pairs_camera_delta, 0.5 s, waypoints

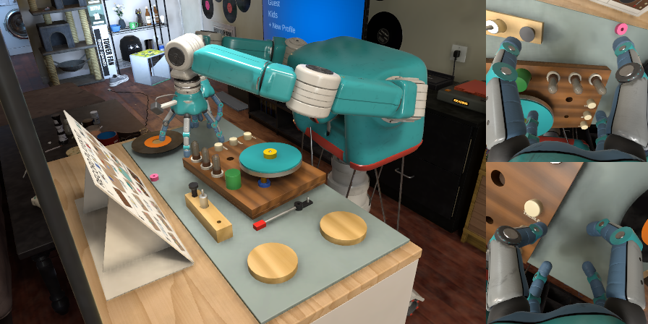R -115 -123 1187, 12 90 43, -40 -35 85, 66, tips 0 -40 123, 40 0 123, 0 40 123, -39 0 123. L -127 -60 977, 0 84 54, -100 -3 3, 126, tips 0 73 123, 72 0 123, 0 -73 123, -72 0 123. Base. Camera 584, -6 -87 -49

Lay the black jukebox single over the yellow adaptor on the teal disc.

R: position x=-157 y=-2 z=+97 rotation rx=-1.9 ry=+19.5 rz=+3.7 grip=+1 thumb thumb_x=+0 thumb_y=+0 thumb_z=+0 index index_x=+0 index_y=+0 index_z=+0 middle middle_x=+0 middle_y=+0 middle_z=+0 ring ring_x=-1 ring_y=+0 ring_z=+0 | L: position x=-83 y=-54 z=+158 rotation rx=+14.0 ry=-7.4 rz=+10.9 thumb thumb_x=+0 thumb_y=+0 thumb_z=+1 index index_x=+1 index_y=+0 index_z=+1 ring ring_x=-1 ring_y=+0 ring_z=+1 | base forward=+0 left=+0 turn_left=+0.1
